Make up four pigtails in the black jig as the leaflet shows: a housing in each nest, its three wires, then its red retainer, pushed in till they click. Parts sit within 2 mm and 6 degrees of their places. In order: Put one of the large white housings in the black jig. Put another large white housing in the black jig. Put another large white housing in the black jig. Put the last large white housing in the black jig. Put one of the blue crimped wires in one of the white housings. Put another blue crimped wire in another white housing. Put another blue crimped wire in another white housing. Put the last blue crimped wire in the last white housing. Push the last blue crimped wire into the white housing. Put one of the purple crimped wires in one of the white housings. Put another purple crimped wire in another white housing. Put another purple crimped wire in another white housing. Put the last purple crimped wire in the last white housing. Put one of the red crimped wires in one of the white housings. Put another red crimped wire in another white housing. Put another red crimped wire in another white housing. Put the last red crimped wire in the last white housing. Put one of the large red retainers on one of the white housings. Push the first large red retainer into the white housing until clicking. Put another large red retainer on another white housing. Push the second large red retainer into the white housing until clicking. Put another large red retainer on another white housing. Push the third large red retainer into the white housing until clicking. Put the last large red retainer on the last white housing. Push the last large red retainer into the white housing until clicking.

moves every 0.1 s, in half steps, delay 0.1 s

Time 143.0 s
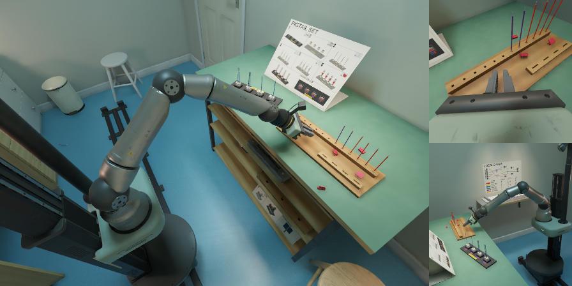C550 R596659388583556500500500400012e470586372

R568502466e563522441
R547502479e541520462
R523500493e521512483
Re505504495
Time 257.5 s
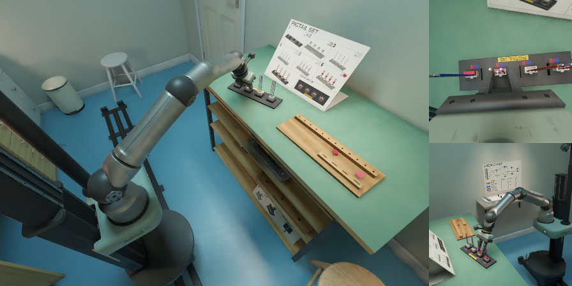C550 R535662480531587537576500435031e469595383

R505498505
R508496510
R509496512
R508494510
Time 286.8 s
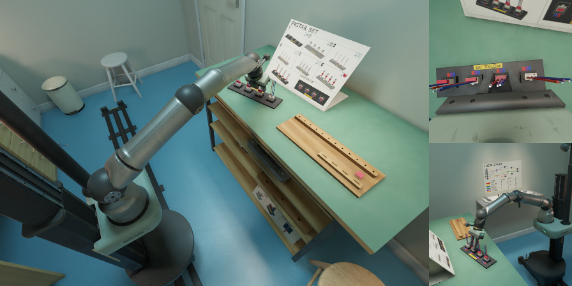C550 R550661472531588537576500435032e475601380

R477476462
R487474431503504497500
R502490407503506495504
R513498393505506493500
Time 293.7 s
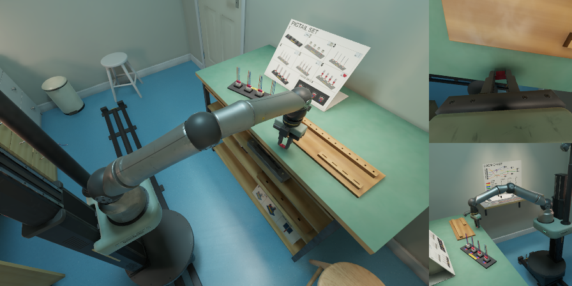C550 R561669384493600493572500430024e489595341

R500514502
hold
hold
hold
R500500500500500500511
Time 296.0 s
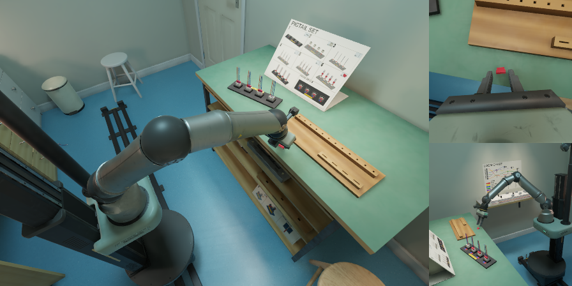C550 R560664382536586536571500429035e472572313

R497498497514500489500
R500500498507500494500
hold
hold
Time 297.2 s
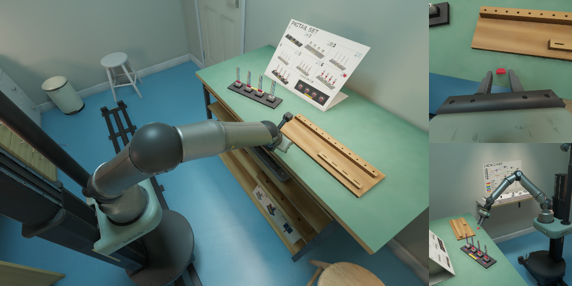C550 R559665382543579544571500430035e472573310

R508532508
R506524507
R503514503
hold
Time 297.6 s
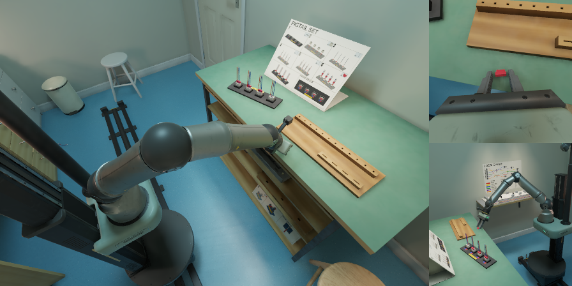C550 R561670384543580543571500430035e475575312

hold
R500500500500500500465
hold
hold
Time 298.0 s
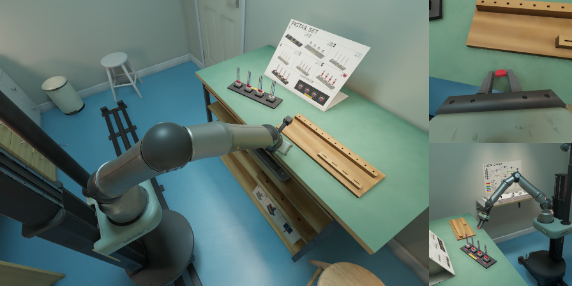C550 R561670384543580543571500430024e475575312

hold
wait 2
R495476495
R490458492496498499500
R490466500487492495500
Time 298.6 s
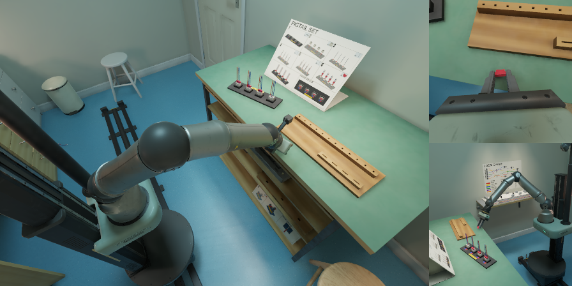C550 R560665382543580542571499430024e472573311

R490486512475488491500
R491496516471486488500
R492500518468484487500
R491502516468486487500
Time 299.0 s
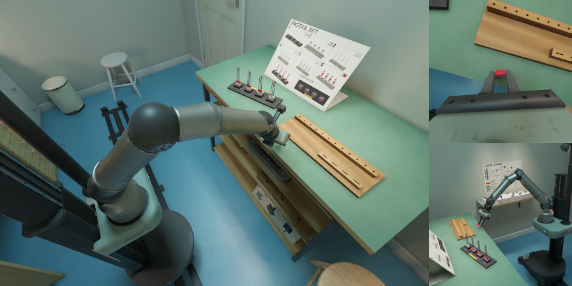C550 R558664386546584530578479441024e468568323

R492502518467486489500e485488559
R491502516465486491500
R493504516466488493500
R492500518466488493500
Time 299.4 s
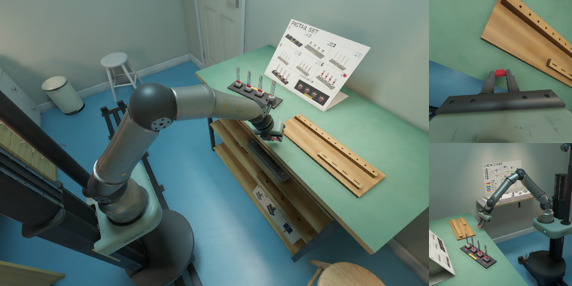C550 R556664389549586513581460457024e466566335

R493502516466488493500
R491502516466488495500
R491502516467488497500
R493502516465488498500
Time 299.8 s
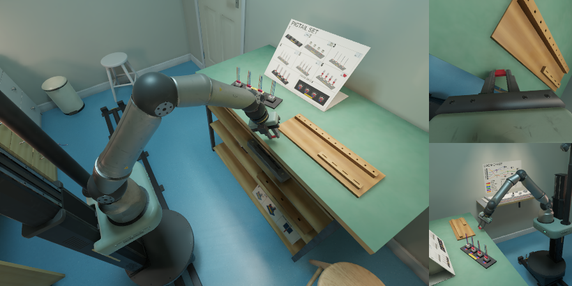C550 R554665393552586496583449477024e465567345

R491504514463488500500
R491502516466490502500
R493502514466490502500
R491502516464490502500
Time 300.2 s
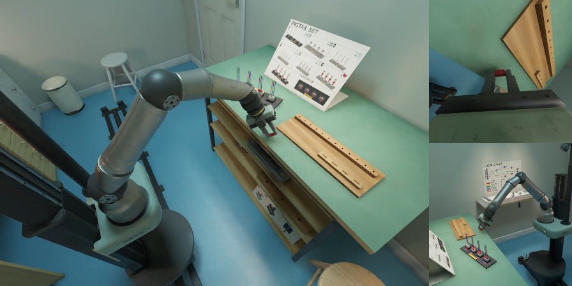C550 R553665396552582478584446498024e466571354

R491502516464490504500
R491502516464490506500
R491502516465492508500
R492500518465492510500
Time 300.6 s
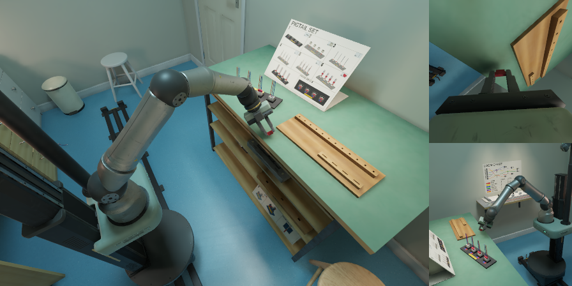C550 R550665400551576460586453519024e468578364

R491502516467490509500
R491502516467490509500
R491500516465492510500
R492502518466492514500
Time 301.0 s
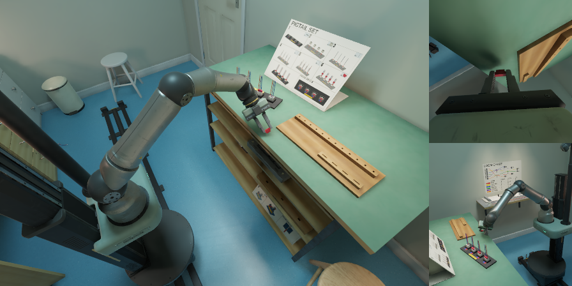C550 R549665404548568444587467535024e470585373

R490502519469492515500
R489502517469492515500e509544533
R490502519469492517500
R493504516471492517500
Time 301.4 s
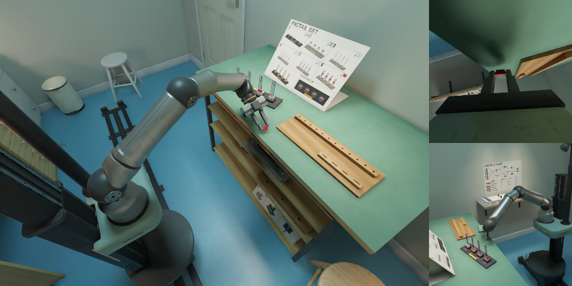C550 R546666408544559432588488546024e471595381

R493506516474492514500
R496514509485496507500
R498520502
R500514498
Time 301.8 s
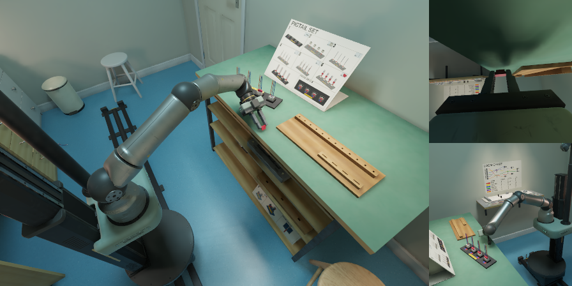C550 R545669410542553427587500550024e472602386

hold
R500500500
hold
R500500500500500500511
hold
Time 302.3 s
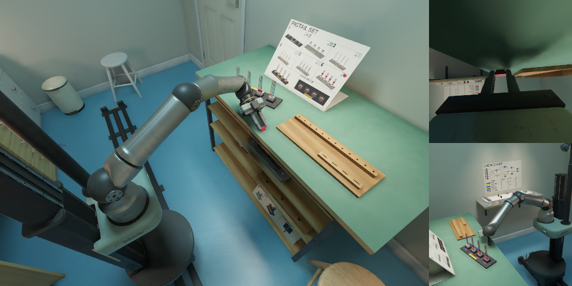C550 R545669410543553427587500550025e472602386

hold
hold
hold
hold
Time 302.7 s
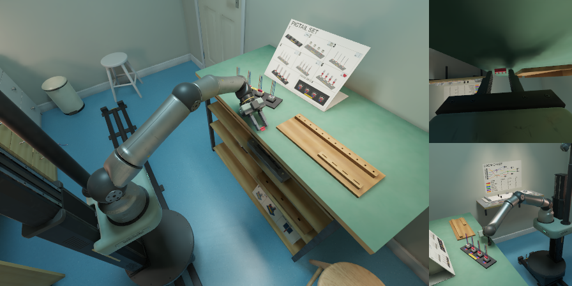C550 R545669410543553427587500550035e472602386

R496482509
R491466516
R489468517495500497500
R491482514493502495500
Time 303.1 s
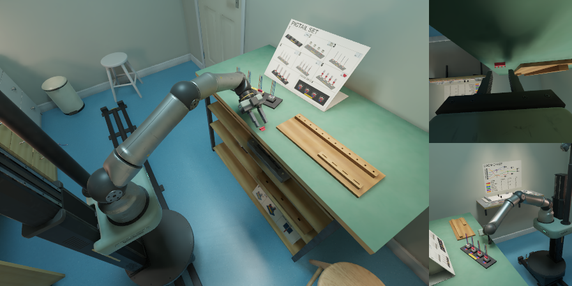C550 R544664412543552426587499550035e470601387

hold
R498498500498500498500
hold
hold
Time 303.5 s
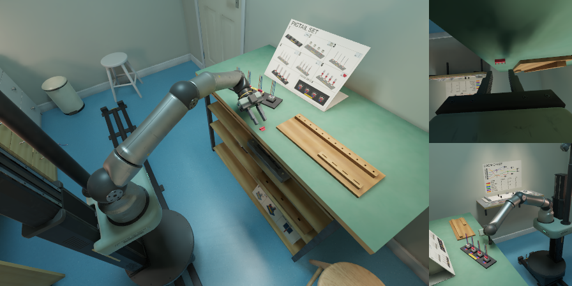C550 R543663413543549425587500550035e469602388

hold
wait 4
R507514494
R511528487
R511530485
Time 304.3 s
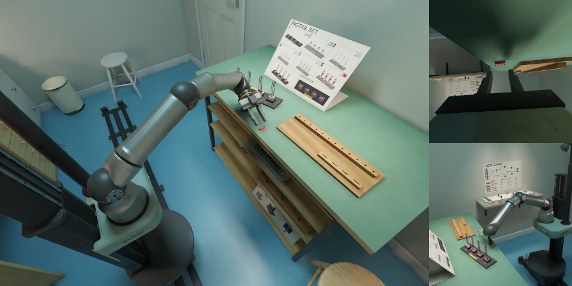C550 R544666412543549425587500550035e470603388

R506524488
R503514493
R502504498500500502500
hold
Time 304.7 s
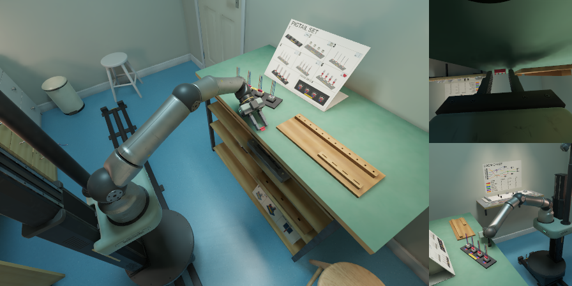C550 R545669410543550425587500550035e471604388

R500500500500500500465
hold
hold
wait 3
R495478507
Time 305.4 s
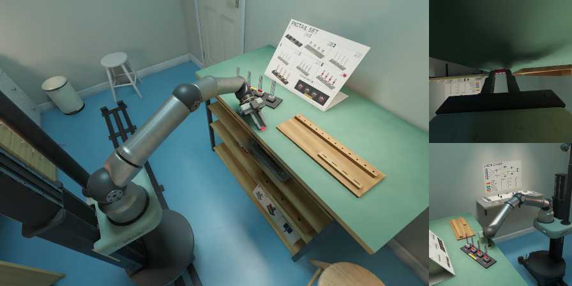C550 R545669410543550425587500550024e471604388

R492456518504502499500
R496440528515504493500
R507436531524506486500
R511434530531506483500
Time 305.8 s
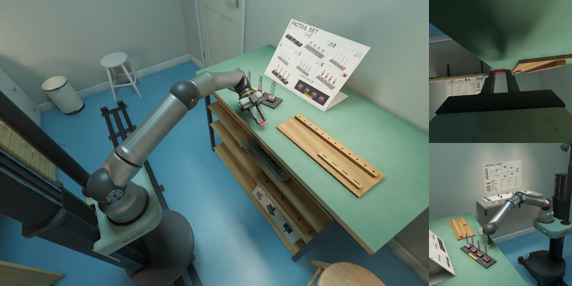C550 R545659415544554428588493548025e468600387

R513438530533506484500
R513440530531508485500
R515444529531508485500
R513454530534506486500
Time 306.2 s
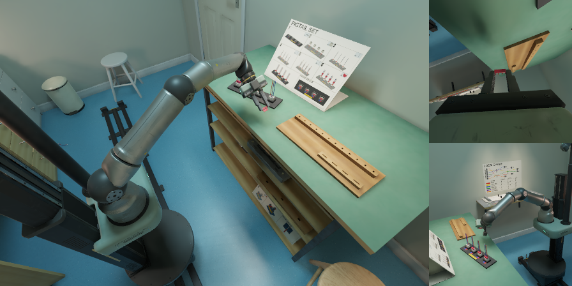C550 R547646422547564439588471538025e466594385

R512460528537506490500e504480483
R512464528535508492500e506486480
R514466528535508492500e502486483
R512466528535508492500
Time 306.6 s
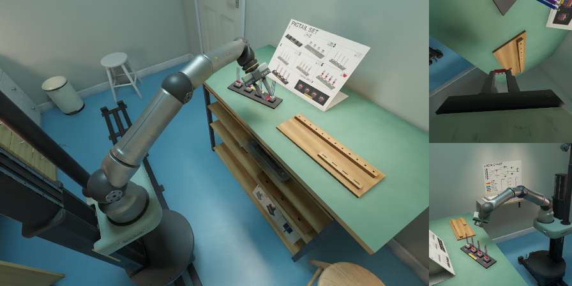C550 R550637428549575455587456523024e467590381

R513470530535508492500
R511478530536508496500
R510482526536510498500
R512484526536510498500
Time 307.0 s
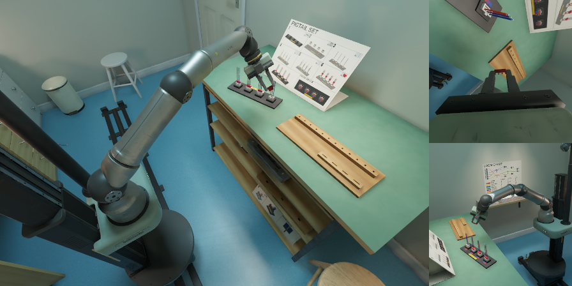C550 R553631434551582473586449504024e467588378

R512484528536508498500
R512486528537508500500
R510488528537510502500
R510494528536510504500
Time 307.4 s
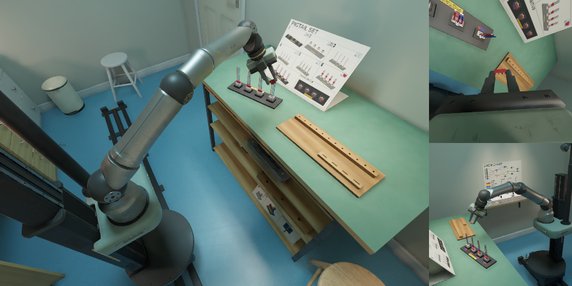C550 R555628440550586493585450484024e469586375

R510498528534510505500
R512502528534512507500
R512504528534512507500
R512506528534512507500
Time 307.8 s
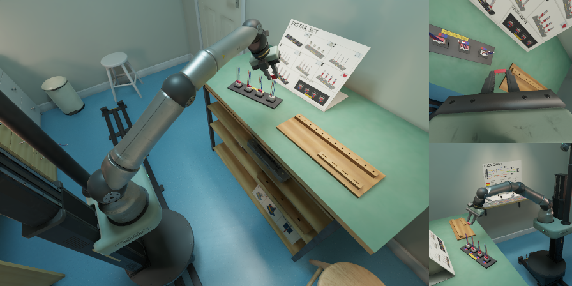C550 R558627447547588512584460464024e472587372

R511508530535512509500
R511514530533514511500
R513522530532514513500
R511524530532514513500
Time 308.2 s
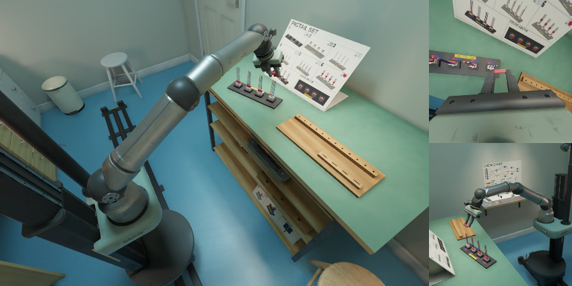C550 R560630453543585530582478447024e475589370

R512528528530514514500
R510536524520512514500
R508552519509510514500
R502562510501506512500
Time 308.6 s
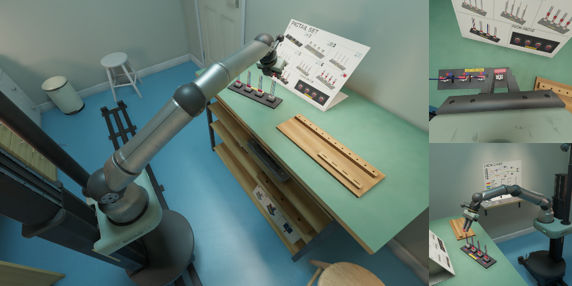C550 R563637459537583541577497437024e479596371

R500568500494502510500
R499570496493500506500
R497570495e515512486
R497556495e513504483
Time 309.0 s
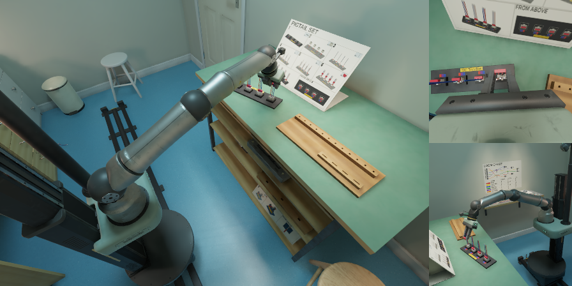C550 R563653459532587538576500435024e482601371

R499540496
R498520498
R500506498
hold
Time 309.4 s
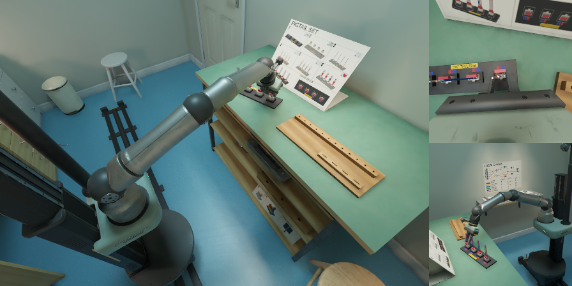C550 R562660459533587538576500435024e482602370

hold
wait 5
R497502497498500502500
R494504493
R497506495
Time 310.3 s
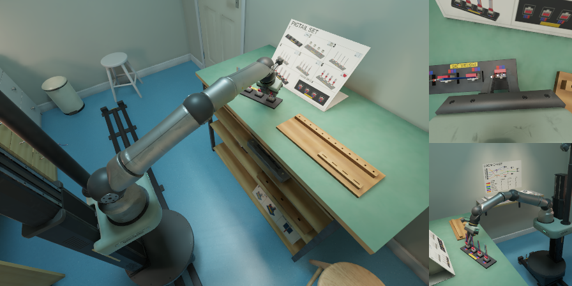C550 R562660458532587537576500435024e482601369

R497506497
R500508500
R500508500
hold
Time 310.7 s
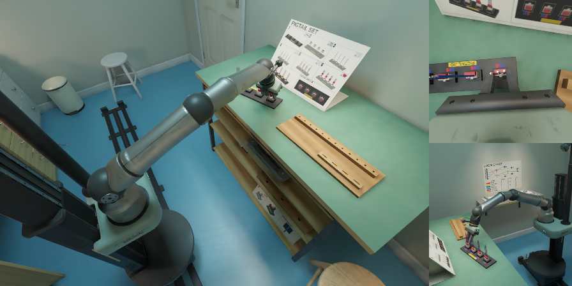C550 R562662458532587537576500435024e483601369

hold
R500500500
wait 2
R500502500498500500500
R500502500498500500510
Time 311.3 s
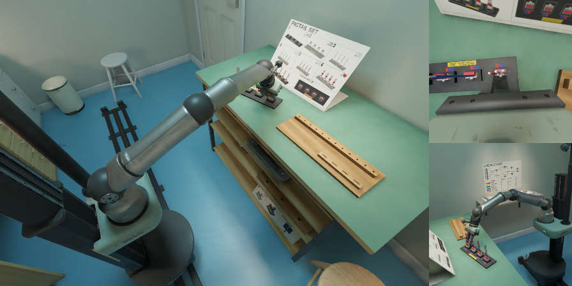C550 R562662458531588537576500435024e483602369

R500500500498502500507
R502498500
R505498505500500500500
R510496510
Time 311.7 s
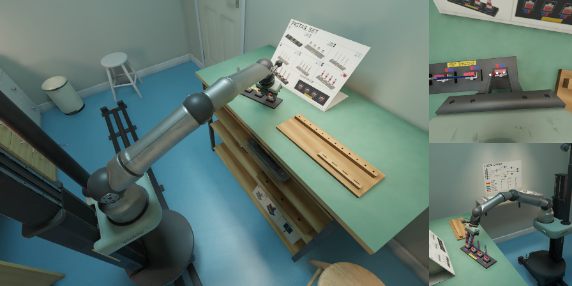C550 R562662458532588536576500435031e483603371

R509496512
R507496511
R506498507
hold
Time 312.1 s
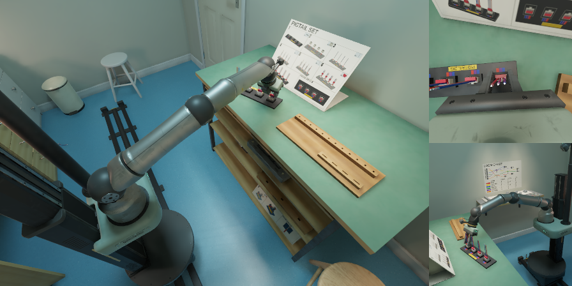C550 R564661460531588536576500435031e482607374

R500498500
R500500500500500500469
R500500500
hold
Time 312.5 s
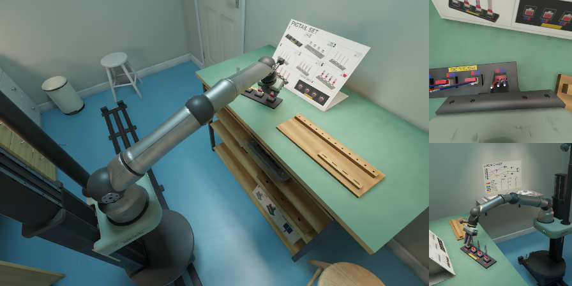C550 R564661460531588536576500435024e482607374

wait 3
R500510500
R500520500502498500500
R500528500
R500534500
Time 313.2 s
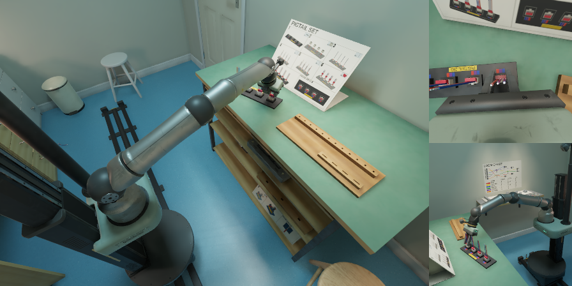C550 R564661460532587538576500435024e483606373

R500524500
R500514500
R500504500
R500494500
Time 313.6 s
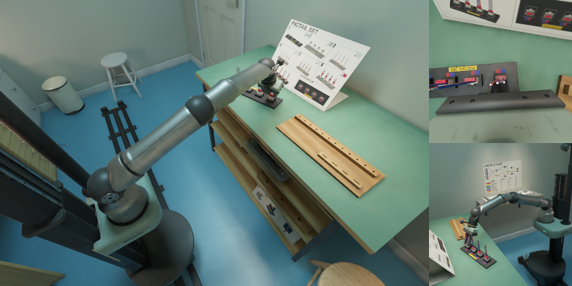C550 R564662460532587537576500435024e483606373

hold
hold
R500498500
hold
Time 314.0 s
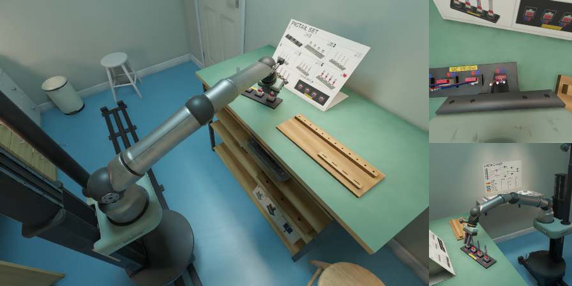C550 R564661460531588537576500435024e483607374

hold
hold
R500504500
R500506500500500500510
R500506500500500500508
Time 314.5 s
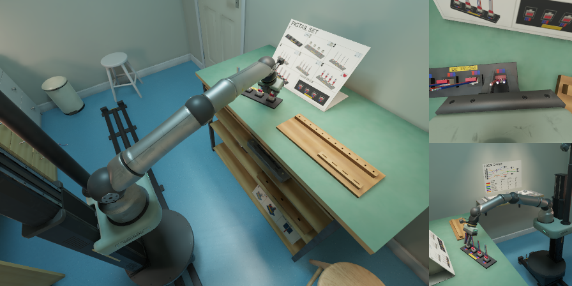C550 R564661460531587537576500435034e483607374

hold
hold
hold
hold
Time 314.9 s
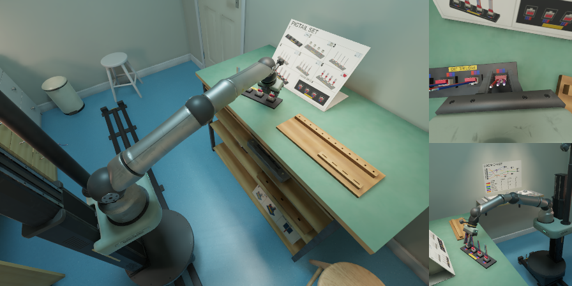C550 R564662460531587537576500435032e483607373

hold
hold
R489486486
R477472470
R462458451
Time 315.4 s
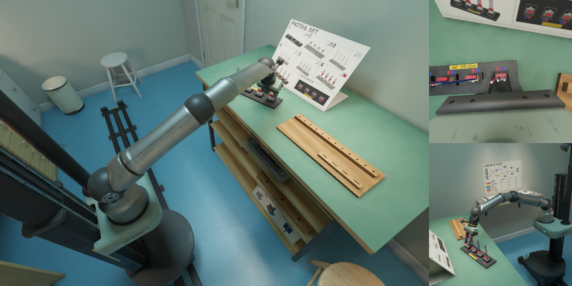C550 R561658457532587537576500435032e482600369

R449458440500500500540
R444452433500500500540
R445456439500500502540e466422432
R456466452500500502512
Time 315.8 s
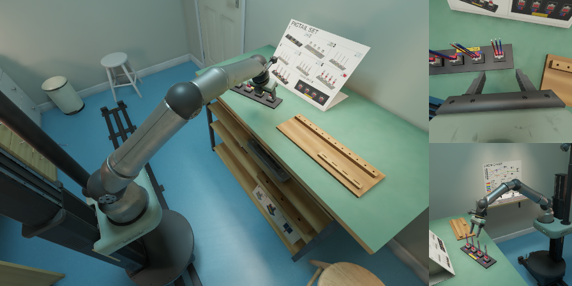C550 R550649444532587537576500435075e475579353

R472478465
R484490485
hold
hold
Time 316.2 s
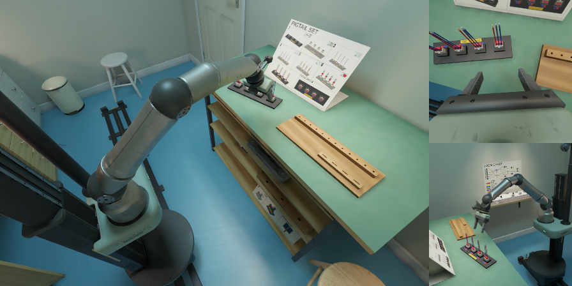C550 R546646439532587537576500435080e472574349

hold
hold
hold
hold
